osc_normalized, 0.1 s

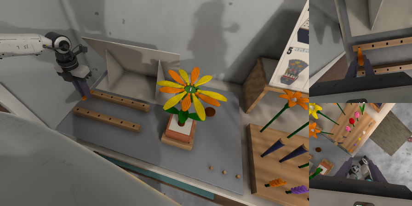R 335 -300 1103, 0 0 -100, -77 -64 0, 63. L 396 545 825, 0 0 -100, 17 -99 0, 21. Base. Head 28 50. Camera 138 36 1331, 56 30 -77, 47 -88 0

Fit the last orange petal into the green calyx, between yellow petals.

[0.000, 0.000, 0.000, 0.000, 0.000, 0.000, 0.01, 0.002, -0.010, 0.059, -0.001, 0.000, -0.021, 1.00, 0.000, 0.000, 0.000, 0.000, 0.000]
